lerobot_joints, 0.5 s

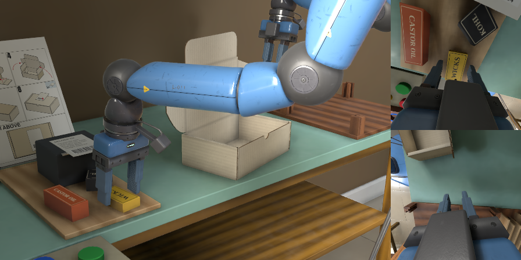R joints 12 31 74 15 -108 -100, 601 -265 171, -2 26 -97, 100 5 0, 30. L joints 19 15 75 3 -82 -22, 533 360 36, 14 0 -99, -5 -100 0, 61. Torso joints 713. Base. Camera -181 964 466, 62 -72 -32, -76 -65 0
{"right_j1.pos": 11.6, "right_j2.pos": 30.9, "right_j3.pos": 73.5, "right_j4.pos": 15.3, "right_j5.pos": -107.7, "right_j6.pos": -100.0, "right_grip.pos": 32, "left_j1.pos": 19.0, "left_j2.pos": 14.8, "left_j3.pos": 74.9, "left_j4.pos": 2.9, "left_j5.pos": -82.4, "left_j6.pos": -21.8, "left_grip.pos": 65, "t1.pos": 713.0, "forward.pos": 0.0, "left.pos": 0.0, "turn_left.pos": 0.0}

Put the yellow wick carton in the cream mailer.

{"right_j1.pos": 11.6, "right_j2.pos": 30.8, "right_j3.pos": 73.5, "right_j4.pos": 15.3, "right_j5.pos": -107.7, "right_j6.pos": -100.0, "right_grip.pos": 32, "left_j1.pos": 19.1, "left_j2.pos": 14.8, "left_j3.pos": 73.8, "left_j4.pos": 2.9, "left_j5.pos": -81.0, "left_j6.pos": -22.0, "left_grip.pos": 62, "t1.pos": 713.0, "forward.pos": 0.1, "left.pos": 0.0, "turn_left.pos": 0.0}
